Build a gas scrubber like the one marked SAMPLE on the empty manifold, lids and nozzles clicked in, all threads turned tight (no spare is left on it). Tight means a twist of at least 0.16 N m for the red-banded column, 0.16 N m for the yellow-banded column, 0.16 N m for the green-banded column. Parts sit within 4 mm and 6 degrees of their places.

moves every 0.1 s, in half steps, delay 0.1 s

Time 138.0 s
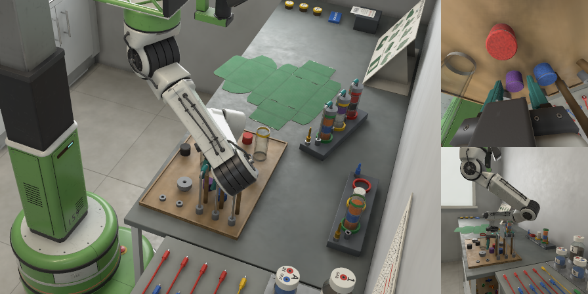C540 R507817581473594479560500420049e522738511

hold
hold
R500488500
R502466500
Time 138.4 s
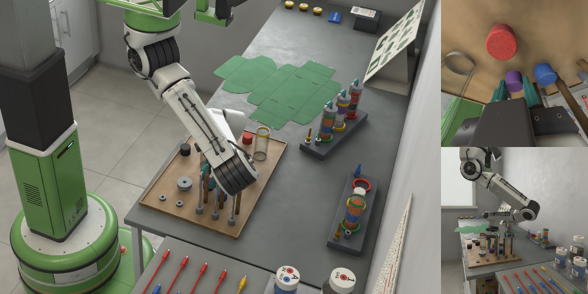C540 R508817581473594479560500420036e522738511

R520442497500498500500
R546424492500494500500e528448487
R574420486500490500500
R599426483500488500500
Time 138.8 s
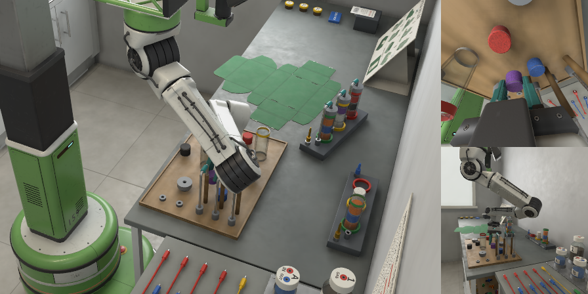C540 R512806580473594479562500421036e525732509

R613436482500484500500
R619444480500482500500
R621452480500480500500
R625458478500478500500
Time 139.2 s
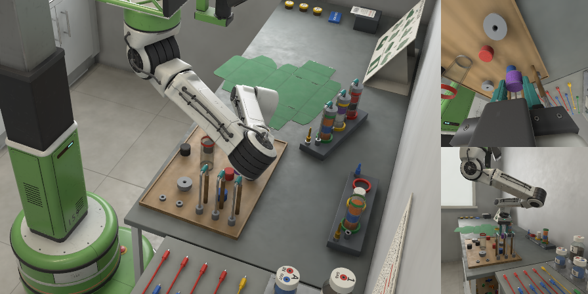C540 R535792577476594476570500429036e532718508

R627464478498476500500e535448519
R627468478498476500500e535452525
R629474478500476498500e533460529
R631478478500476498500e531468533
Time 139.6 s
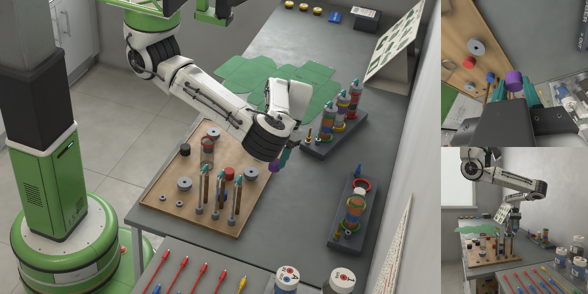C540 R561784572479594472581501441036e540707512

R631484478500476498500e533476541
R631490478500476498500e532482547
R631496476500476498500e534490555
R631502478500476498500e534496563
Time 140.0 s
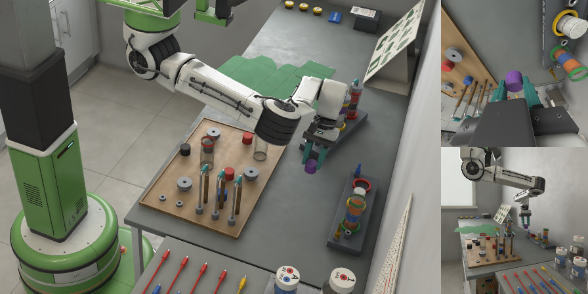C540 R589781567484594469590501456036e546702521

R627512480500480498500e534504573
R621520480498482498500
R601530481498486498500
R570538486500490498500
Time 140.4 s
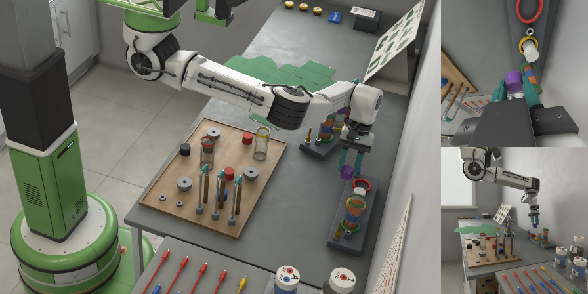C540 R616783563489594468595501470036e554702536

R542538491
R518530497
R504520498498498498500
R500512500
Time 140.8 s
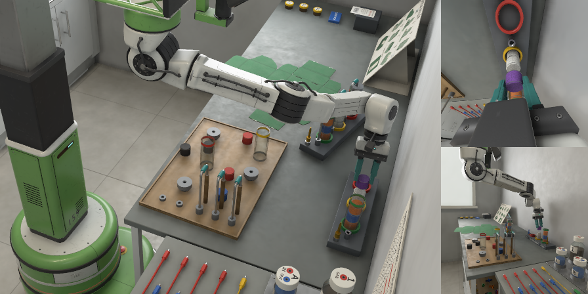C540 R626789561490594467596501474036e556708549

R500506500
hold
hold
R500508500
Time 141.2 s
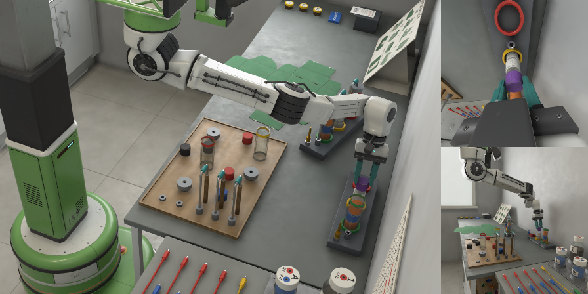C540 R626791561491594467597500475036e556709549

R500514500
R500518500
R498514500
R498508500
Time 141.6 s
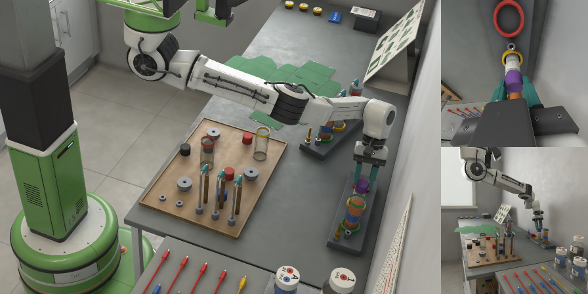C540 R626794561491594467597500474036e555711551

hold
hold
R500500500
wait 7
R500500500500500500531
hold
hold
hold
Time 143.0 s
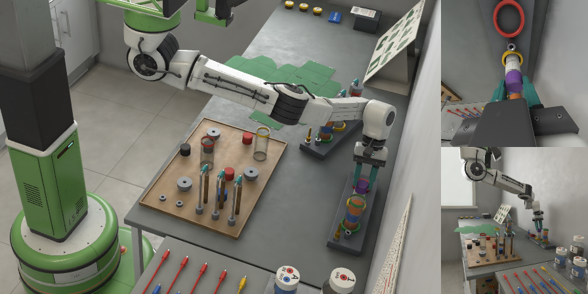C540 R626794561491594467597500474036e555711551

hold
hold
hold
hold
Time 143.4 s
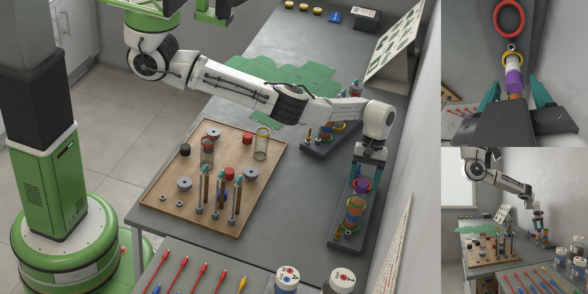C540 R626794561491594467597500475067e555712551

R498494500
R496476502
R490456510502498500500
R467446527504490500500
